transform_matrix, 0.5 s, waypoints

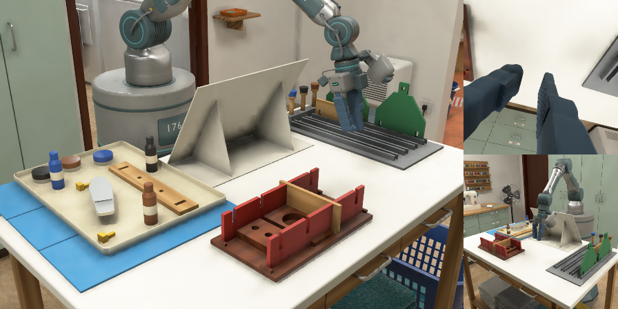R 734 134 1004, 28 -1 -96, 4 100 0, 23. Base. Camera 1409 -1034 1513, -63 66 -41, 72 69 -1
matrix: -0.960 0.036 0.277 0.734 0.034 0.999 -0.013 0.134 -0.277 -0.003 -0.961 1.004; gripper: 0.023
base: 0.000 0.000 0.000

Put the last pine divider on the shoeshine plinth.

matrix: -0.961 0.034 0.276 0.673 0.033 0.999 -0.008 0.267 -0.276 0.001 -0.961 1.004
